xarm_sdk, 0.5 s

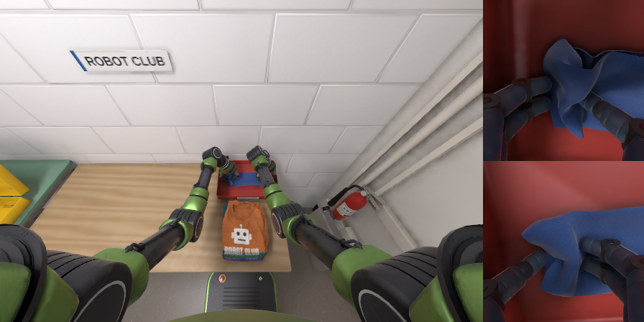R 623 -142 23, 0 0 -100, -3 100 0, 35, tips 0 -26 145, 12 26 147, -12 26 146. L 620 74 22, 0 0 -100, 3 -100 0, 27, tips 0 24 144, 12 -20 145, -12 -20 145. Base. Head 0 52. Camera 110 0 856, 61 0 -79, 0 -100 0
right.set_servo_cartesian([623.1, -141.9, 22.9, 179.8, 0.2, -178.5])
right.set_gripper_position(237)
right.move_thumb(0.0, -26.3, 145.4)
right.move_index(11.5, 25.8, 146.6)
right.move_middle(-11.5, 26.3, 146.5)
left.set_servo_cartesian([619.7, 73.6, 22.2, 179.8, -0.2, 1.7])
left.set_gripper_position(181)
left.move_thumb(0.0, 24.0, 144.1)
left.move_index(11.5, -20.1, 145.3)
left.move_middle(-11.5, -19.8, 145.4)
base.move(0.0, 0.0, 0.0)
head.move(0.1, 52.0)

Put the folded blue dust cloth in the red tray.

right.set_servo_cartesian([623.1, -141.8, 30.1, 180.2, 0.2, -178.0])
right.set_gripper_position(230)
right.move_index(11.5, 25.6, 146.6)
right.move_middle(-11.5, 24.3, 146.7)
left.set_servo_cartesian([619.8, 73.2, 29.7, 180.1, -0.2, 1.8])
left.set_gripper_position(173)
left.move_thumb(0.0, 22.6, 144.9)
left.move_index(11.5, -20.1, 146.1)
left.move_middle(-11.5, -20.2, 146.0)
head.move(0.1, 52.1)
